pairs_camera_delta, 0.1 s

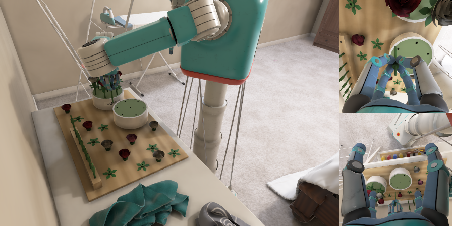R 34 -309 1093, -4 82 57, -37 52 -77, 126, tips 0 -73 123, 72 0 123, 0 72 123, -72 0 123. L -268 -119 1070, -3 81 58, 5 -58 81, 7, tips 0 10 123, 10 0 123, 0 -10 123, -10 0 123. Base. Camera 723, 4 -81 -58

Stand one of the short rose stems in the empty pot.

R: position x=+0 y=+0 z=+0 | L: position x=+34 y=-18 z=+28 rotation rx=+0.0 ry=+0.2 rz=+0.1 grip=-7 thumb thumb_x=+0 thumb_y=-10 thumb_z=-6 index index_x=-15 index_y=+0 index_z=-9 middle middle_x=+0 middle_y=+16 middle_z=-9 ring ring_x=+15 ring_y=+0 ring_z=-9 | base forward=+0 left=+0 turn_left=+0.0
